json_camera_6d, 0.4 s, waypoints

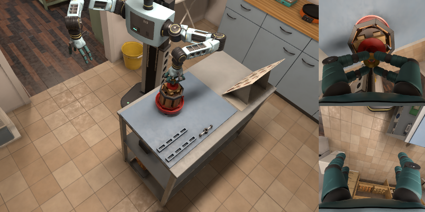R -472 -303 1354, -9 59 80, 83 49 -27, 112, tips 19 -66 131, 19 66 131, -19 66 131, -19 -66 131. L 87 -151 1417, -9 58 81, -96 16 -23, 6, tips 19 11 108, 19 -12 108, -19 -12 109, -19 11 108. Base. Camera 1285, 9 -60 -80
{"right": {"position": [-0.472, -0.303, 1.354], "rotation": [0.546, -0.641, 0.539, 0.833, 0.485, -0.266], "gripper": 0.112, "thumb": [0.019, -0.066, 0.131], "index": [0.019, 0.066, 0.131], "middle": [-0.019, 0.066, 0.131], "ring": [-0.019, -0.066, 0.131]}, "left": {"position": [0.087, -0.151, 1.417], "rotation": [0.264, 0.795, -0.545, -0.960, 0.162, -0.229], "gripper": 0.006, "thumb": [0.019, 0.011, 0.108], "index": [0.019, -0.012, 0.108], "middle": [-0.019, -0.012, 0.109], "ring": [-0.019, 0.011, 0.108]}, "base": [0.000, 0.000, 0.000]}

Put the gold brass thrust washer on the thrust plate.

{"right": {"position": [-0.472, -0.303, 1.355], "rotation": [0.546, -0.641, 0.539, 0.833, 0.485, -0.267], "gripper": 0.112, "thumb": [0.019, -0.066, 0.131], "index": [0.019, 0.066, 0.131], "middle": [-0.019, 0.066, 0.131], "ring": [-0.019, -0.066, 0.131]}, "left": {"position": [0.086, -0.144, 1.426], "rotation": [0.264, 0.795, -0.546, -0.960, 0.162, -0.229], "gripper": 0.000, "thumb": [0.019, 0.009, 0.107], "index": [0.019, -0.009, 0.106], "middle": [-0.019, -0.009, 0.107], "ring": [-0.019, 0.009, 0.107]}, "base": [0.000, 0.000, 0.000]}
